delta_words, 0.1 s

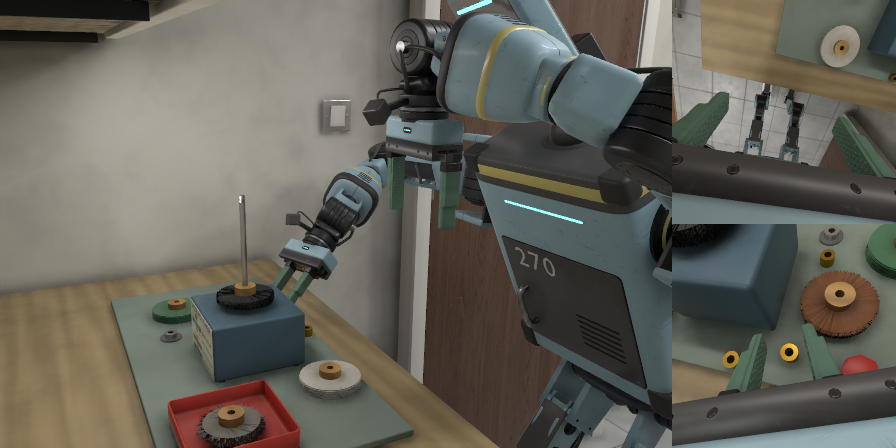R -105 439 1112, -52 64 -56, -74 -1 67, 39. L 114 181 780, 0 100 0, -44 0 90, 110. Base. Camera 507, 0 25 97, 100 -1 0

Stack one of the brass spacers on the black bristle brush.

R down 4 near 1 tipaway 0 L right 0 B500500500
